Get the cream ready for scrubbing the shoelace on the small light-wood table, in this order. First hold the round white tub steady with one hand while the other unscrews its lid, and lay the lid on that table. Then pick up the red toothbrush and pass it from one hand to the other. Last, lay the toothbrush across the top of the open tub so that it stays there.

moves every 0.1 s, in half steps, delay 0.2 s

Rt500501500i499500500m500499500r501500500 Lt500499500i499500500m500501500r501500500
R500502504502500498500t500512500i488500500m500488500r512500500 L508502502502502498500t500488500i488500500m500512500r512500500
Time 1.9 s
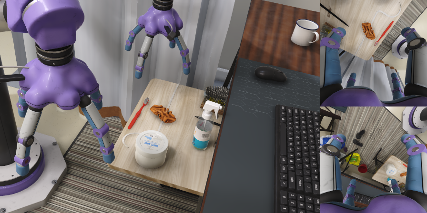C541 R463632378500600500550500587195t500390679i609500679m500609679r391500679 L512661497500600500451500413196t500610679i610500679m500390679r390500679

R502502508506498496500 L522508503506504494500i488500500m500512500r512500500
R505506514512496493500t500510499i489500499m500489499r511500499 L548516503511506485500t500490500i489500500m500511500r511500500
R507508522517492489500t500506499i490500499m500490499r510500499 L572524506517508475500t500494500i489500500m500511500r511500500
R508512528523490485500t500505500i489500500m500489500r511500500 L586530503518510467500t500495500i489500500m500511500r511500500
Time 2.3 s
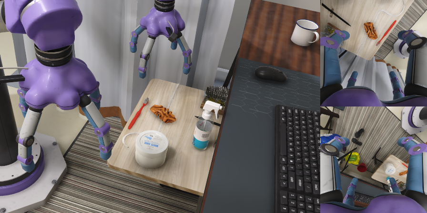C541 R463632379501600502549498587179t500401679i599500679m500599679r401500679 L514661497502600502450503414180t500600679i600500679m500400679r400500679

R508512532525490483500t500505500i488500500m500488500r512500500 L586534499518510463500t500495500i489500500m500511500r511500500
R508514534527492480500t500507500i487500500m500487500r513500500 L582536496516508457500t500493500i489500500m500511500r511500500
R508514536527492480500t500508500i488500500m500488500r512500500 L574540492509508453500t500492500i489500500m500511500r511500500
R508514536527490478500t500509500i495500500m500495500r505500500 L559540489503506452500t500492500i496500500m500504500r504500500
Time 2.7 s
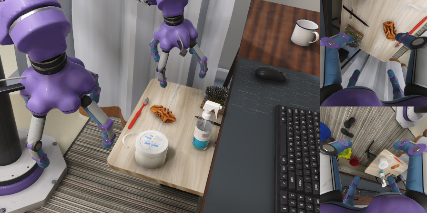C541 R465635386512598519541478588156t500409679i584500679m500584679r416500679 L533668499525596515447526419157t500591679i585500679m500415679r415500679

R508514536527490478500t500509500i497500500m500497500r504500500 L549540487497506450500t500491500i496500500m500504500r504500500
R508514536527490478500t500509500i498500500m500498500r502500500 L537536488493508448500t500491500i497500500m500504500r503500500
R508514538527490478500t500501500i492500500m500492500r508500500 L528532490489510447500t500501500i495500500m500505500r505500500
R508514538527492478500t500509500i479500498m500479498r520500498 L518522493487514447500t500492499i481500498m500519498r519500498
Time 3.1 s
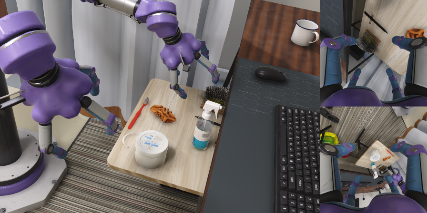C541 R467637394523590538531457585136t500420679i576500679m500576679r424500679 L546676497555582516456544422138t500580679i578500679m500422679r422500679

R508516538527492478500t500503500i495500500m500495500r505500500 L510514493487520449500t500497500i499500500m500501500r501500500
R508516538525494479500t500502500i507500500m500507500r493500500 L502504492487526453500t500499500i502500500m500497500r497500500
R506514538525494479500t500498500r488500501 L493496488489534455500t500501500i509500500m500491500r491500500
R504516540527494478500 L483488483492540456500i504500500m500496500r496500500
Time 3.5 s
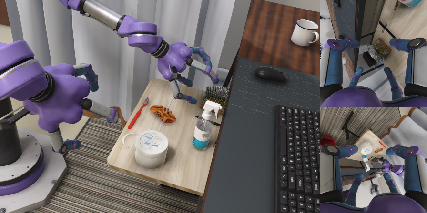C541 R470640403533577555517438576118t500427679i564500678m500564678r436500678 L551679495581559503465552422123t500574679i569500679m500432679r432500679

R506514538527496478500i503500500m500503500 L475484477494546462500t500499500
R506514538527498478500 L466482470498550468500
R506514538527498478500 L458480462502554472500
R506512534525500483500 L458486462503550478500
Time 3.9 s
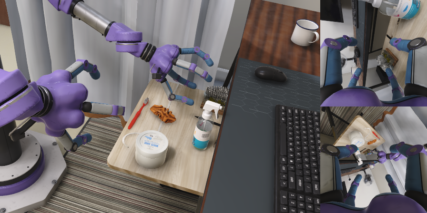C541 R471642411541560569504423564129t500426679i574500679m500574679r426500679 L548676489591535476459559430130t500575679i574500679m500426679r425500679

R504508528519502485500 L464488468503540484500
R503506522515502489500 L468492472505534490500
R501508520515500489500 L468492472506532492500
R503508524519502487500 L462496462510540493500
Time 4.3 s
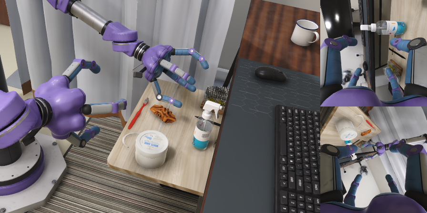C541 R472644418546544577495415552129t500426679i574500679m500574679r426500679 L541673482584524452449566445130t500575679i575500679m500426679r425500679

R504510530525504483500 L449498451514550495500
R504510534529504482500 L445502443518554499500
R504510536529504480500 L445506439520554503500
R504510536527506480500 L448508435523552509500
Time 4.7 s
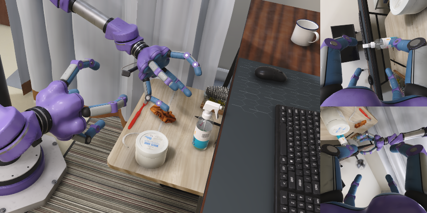C541 R473645423551528582487409539129t500426679i574500679m500574679r426500679 L532672473570524432440572465130t500575679i575500679m500426679r425500679

R504510536527508480500 L452512433527550515500
R504510536527510480500 L460512428531544520500
R504510536527512480500 L466514426537538526500
R502510536523514481500 L474516427546530528500
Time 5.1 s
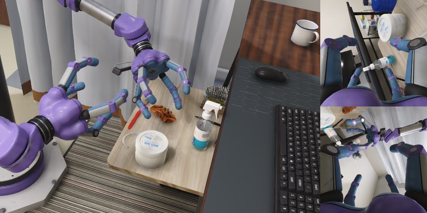C541 R474646431557501582473406519129t500426679i574500679m500574679r426500679 L519675457537542417429570504130t500575679i575500679m500426679r425500679

R502510536521514479500 L480516431551524525500
R500512536519514479500 L485516445557516519500
R500510534519516481500 L490516460557510513500
R499508526513514485500 L495510478546506507500
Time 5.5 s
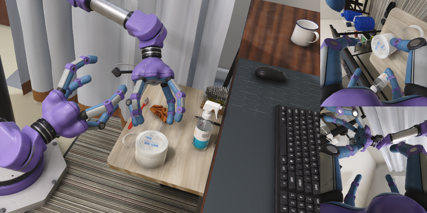C541 R475647439563479575461408507129t500426679i574500679m500574679r426500679 L513680443511571430422550538130t500575679i575500679m500426679r425500679

R499508518507510490500 L499504490532502502500
L500502498518500499500
L498500498508500500500
hold
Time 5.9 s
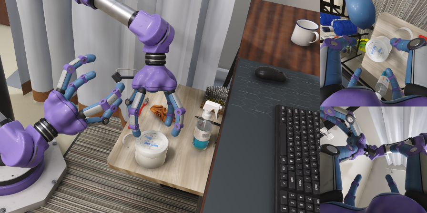C541 R475648443566466567452412503129t500426679i574500679m500574679r426500679 L512683440506588453422533553130t500575679i575500679m500426679r425500679

hold
hold
R494500498502500500500
R484500497 L500502500
R469500492 L500508498500496500500
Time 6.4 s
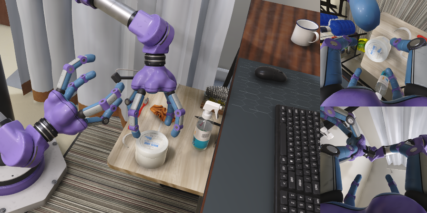C541 R475648443566466567452412503129t500426679i574500679m500574679r426500679 L512683439506589455422532554130t500575679i575500679m500426679r425500679

R459500488 L500516492502492500500
R453500487 L499528484504486502500
R453500489 L501538480504480502500
R463500490 L501544484504478500500
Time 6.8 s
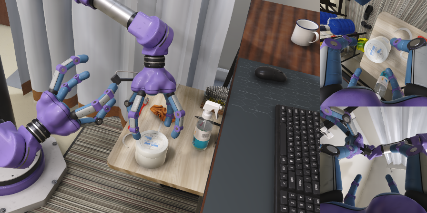C541 R469648442566466567452412503129t500426679i574500679m500574679r426500679 L512684439507589456420532552130t500575679i575500679m500426679r425500679

R476500495 L499546490502480500500
L502540494502486500500
L502534498500492498500
R500500498 L500522498500496498500
